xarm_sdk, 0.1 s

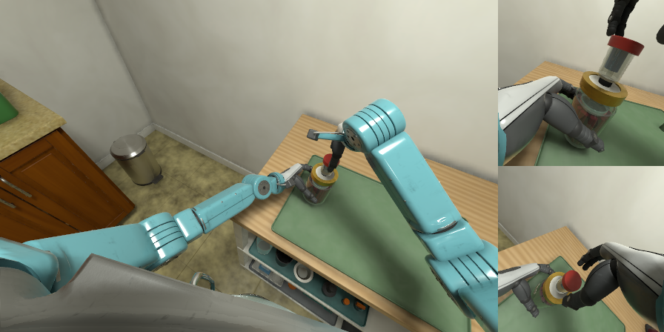R 514 -113 221, 0 0 -100, 99 -16 0, 68, tips 15 5 125, 24 88 126, 7 88 125. L 516 -100 68, 1 -87 -50, -100 -1 0, 96, tips 15 10 124, 21 -103 125, 4 -103 126. Base. Camera 109 18 642, 59 15 -79, 25 -97 0
right.set_servo_cartesian([513.8, -113.4, 221.0, 179.9, -0.2, 80.8])
right.set_gripper_position(604)
right.move_thumb(15.3, 4.8, 124.8)
right.move_index(23.6, 88.1, 125.6)
right.move_middle(6.7, 87.9, 125.5)
left.set_servo_cartesian([515.8, -100.2, 67.7, 179.9, -60.0, -89.5])
left.set_gripper_position(850)
left.move_thumb(15.1, 9.5, 123.8)
left.move_index(21.1, -102.9, 125.0)
left.move_middle(4.0, -102.7, 125.8)
base.move(0.0, 0.0, 0.0)

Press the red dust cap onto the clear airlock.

right.set_servo_cartesian([498.5, -110.2, 251.0, 179.9, -0.1, 80.7])
right.set_gripper_position(607)
right.move_thumb(15.4, 4.8, 124.8)
right.move_index(23.5, 88.9, 125.5)
right.move_middle(6.6, 88.0, 125.5)
left.set_servo_cartesian([515.8, -68.2, 86.7, 179.9, -60.1, -89.5])
left.set_gripper_position(848)
left.move_thumb(15.2, 9.2, 124.3)
left.move_index(21.1, -103.0, 125.0)
left.move_middle(4.1, -102.1, 125.7)
base.move(-0.2, 0.1, 0.0)
